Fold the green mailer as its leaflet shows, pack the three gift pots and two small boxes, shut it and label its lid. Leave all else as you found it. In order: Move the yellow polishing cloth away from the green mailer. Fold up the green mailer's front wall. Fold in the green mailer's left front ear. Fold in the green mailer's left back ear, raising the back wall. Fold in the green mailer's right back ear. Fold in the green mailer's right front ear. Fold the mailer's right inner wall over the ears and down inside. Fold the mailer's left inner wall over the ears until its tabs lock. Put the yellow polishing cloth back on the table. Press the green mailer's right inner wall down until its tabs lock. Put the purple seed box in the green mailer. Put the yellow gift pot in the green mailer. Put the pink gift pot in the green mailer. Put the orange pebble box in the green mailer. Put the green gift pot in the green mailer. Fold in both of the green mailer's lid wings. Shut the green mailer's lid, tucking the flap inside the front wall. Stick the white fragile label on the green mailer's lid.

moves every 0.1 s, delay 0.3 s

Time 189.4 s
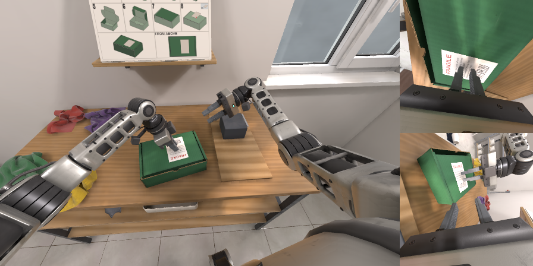C544 R509589361416547474455412486040e568574305 L477613340533594510470500595016e421571273 E483545

L495487516
L492497524
L494508519
L497515507
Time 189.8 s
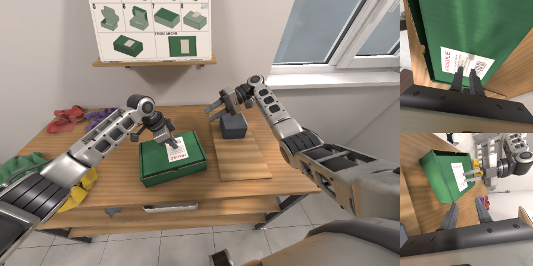C544 R510589361416547474455412486040e568574305 L476609343533594510470500595016e422568276 E483545

L500512501
L499502500
L498488499
L494472497e488489502
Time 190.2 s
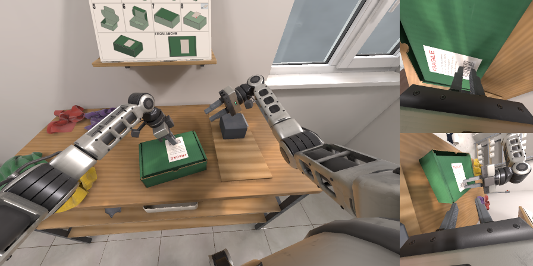C544 R510589361416547474455412486040e568574305 L475613348533594510470500595016e425567277 E483545

L484463492
L474465487500500500524
L468468484
L466469483
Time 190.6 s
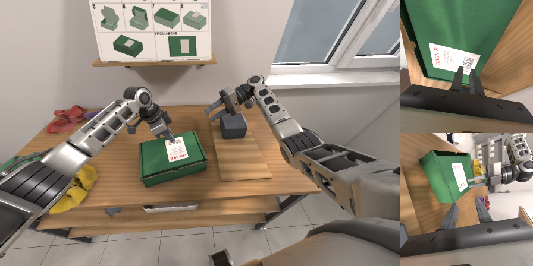C544 R509589361416547474455412486040e568574305 L471603346532594511470500595016e420564277 E483545

L465469483
L468472484
L480483490
L493494496
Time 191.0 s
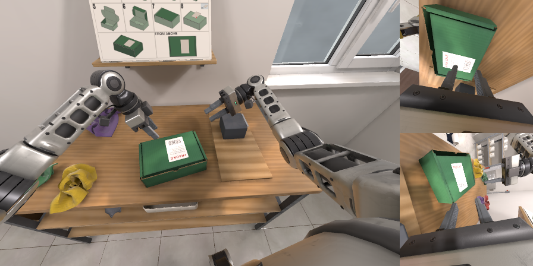C544 R510589361416547474455412486040e568574305 L457589339533594511470499595040e408561272 E483545

hold
hold
hold
hold
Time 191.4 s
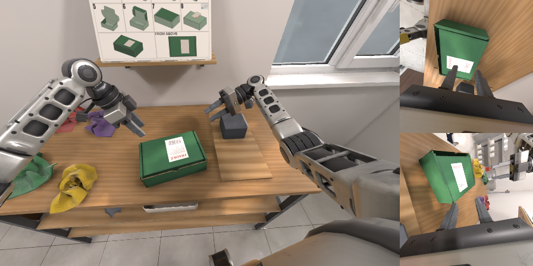C545 R509589361416547474455412486040e568574305 L452585337533594511470500595040e404559270 E483545

hold
hold
hold
hold
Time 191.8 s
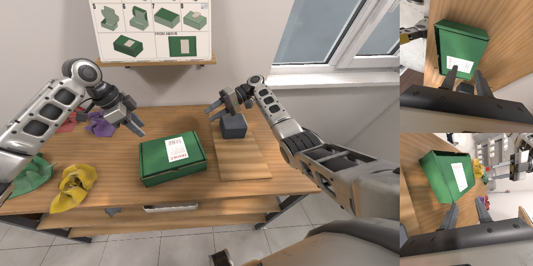C544 R510589361416547474455412486040e568574305 L452585337533594510470500595040e404559271 E483545

hold
hold
hold
hold
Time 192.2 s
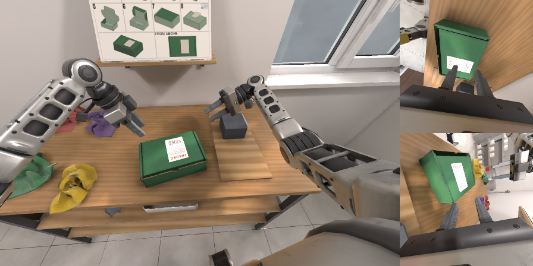C544 R510589361416547474455412486040e568574305 L452585337533594510470500595040e404559271 E483545

done
